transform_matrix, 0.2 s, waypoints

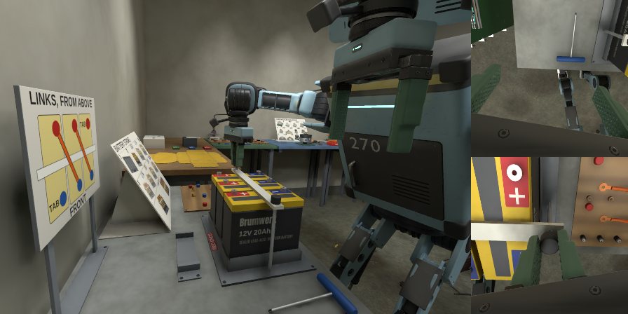R 416 -292 194, -1 0 -100, 10 -100 0, 21. L 471 176 334, -1 0 -100, -34 -94 0, 110. Base. Camera 751 364 352, -44 -88 -19, -90 44 5
right matrix: 0.995 0.097 -0.008 0.416 0.097 -0.995 -0.001 -0.292 -0.008 0.001 -1.000 0.194; gripper: 0.021
left matrix: 0.939 -0.343 -0.007 0.471 -0.343 -0.939 0.000 0.176 -0.007 0.002 -1.000 0.334; gripper: 0.110
base: 0.000 0.000 0.000

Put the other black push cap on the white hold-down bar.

right matrix: 0.995 0.097 -0.008 0.416 0.097 -0.995 -0.001 -0.292 -0.008 0.000 -1.000 0.190; gripper: 0.000
left matrix: 0.939 -0.343 -0.007 0.470 -0.343 -0.939 0.000 0.176 -0.007 0.002 -1.000 0.333
